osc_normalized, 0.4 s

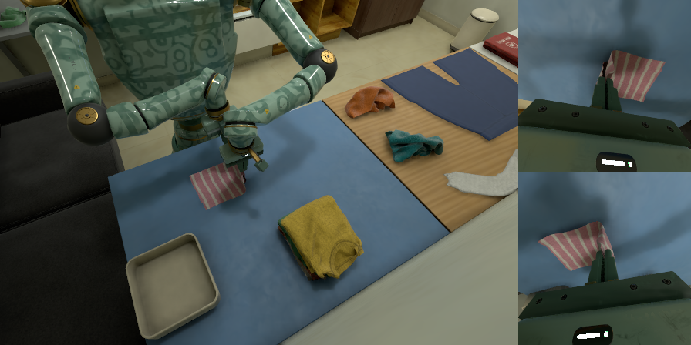R 312 78 113, 21 11 -97, -11 99 8, 2. L 405 90 112, -12 3 -99, 9 -100 -4, 2. Base. Camera 837 -35 746, -52 22 -83, 36 93 2

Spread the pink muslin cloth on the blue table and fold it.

[0.021, -0.233, -0.015, 0.086, 0.007, 0.018, 0.93, 0.024, -0.230, -0.018, 0.095, 0.003, -0.011, 0.93, 0.000, 0.000, 0.000]
